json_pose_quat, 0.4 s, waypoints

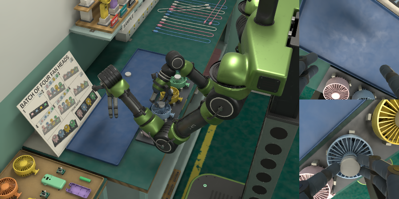R 415 -62 97, 0 0 -100, -57 -82 0, 27, tips 0 -23 145, 12 21 146, -12 23 147. L 581 104 166, 0 0 -100, 42 -91 0, 103, tips 0 61 146, 12 -59 146, -12 -59 147. Base. Camera -18 1197 1348, 27 -68 -68, -93 -37 0
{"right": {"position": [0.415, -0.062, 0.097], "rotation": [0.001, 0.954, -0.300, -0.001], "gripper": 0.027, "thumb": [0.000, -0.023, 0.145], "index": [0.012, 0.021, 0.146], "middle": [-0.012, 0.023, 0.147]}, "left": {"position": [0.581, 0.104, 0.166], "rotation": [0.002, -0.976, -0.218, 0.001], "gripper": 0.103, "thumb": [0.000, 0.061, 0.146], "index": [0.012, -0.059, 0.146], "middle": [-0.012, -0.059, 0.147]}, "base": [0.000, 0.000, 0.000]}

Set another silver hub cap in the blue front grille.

{"right": {"position": [0.416, -0.062, 0.086], "rotation": [-0.001, 0.954, -0.300, -0.003], "gripper": 0.013, "thumb": [0.000, -0.018, 0.144], "index": [0.012, 0.017, 0.145], "middle": [-0.012, 0.017, 0.145]}, "left": {"position": [0.581, 0.103, 0.166], "rotation": [0.002, -0.977, -0.212, 0.000], "middle": [-0.012, -0.059, 0.146]}}
